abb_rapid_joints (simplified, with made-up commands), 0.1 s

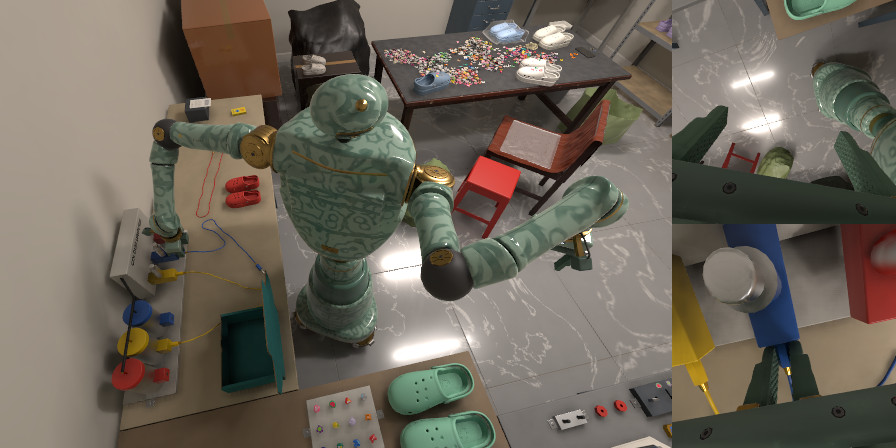R joints 21 90 -69 95 84 -44 88, 251 -580 871, 5 -11 -99, -86 -51 1, 13. L joints 110 5 59 123 12 130 -3, 149 501 1306, 0 0 -100, 0 -100 0, 110. Torso joints 448. Base. Camera 625 174 1943, -54 -17 -82, -32 95 1
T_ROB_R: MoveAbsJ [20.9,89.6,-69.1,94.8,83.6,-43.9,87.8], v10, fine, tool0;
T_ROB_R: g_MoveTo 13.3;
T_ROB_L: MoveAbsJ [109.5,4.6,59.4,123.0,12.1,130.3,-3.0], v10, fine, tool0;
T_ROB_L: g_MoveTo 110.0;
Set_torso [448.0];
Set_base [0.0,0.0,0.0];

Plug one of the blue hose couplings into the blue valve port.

T_ROB_R: MoveAbsJ [21.0,89.5,-69.0,94.8,83.8,-44.0,87.8], v20, fine, tool0;
T_ROB_R: g_MoveTo 35.3;
